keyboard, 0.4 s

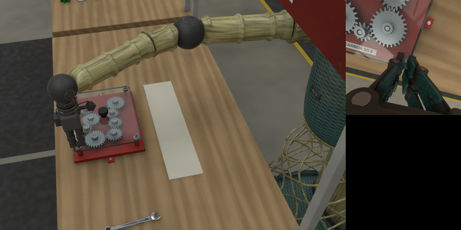R -319 998 877, 2 100 -1, 24 -1 -97, 8. Base. Camera 1090, 0 71 71, 100 0 0

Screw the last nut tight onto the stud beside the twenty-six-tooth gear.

> a1 f7 w1 x2
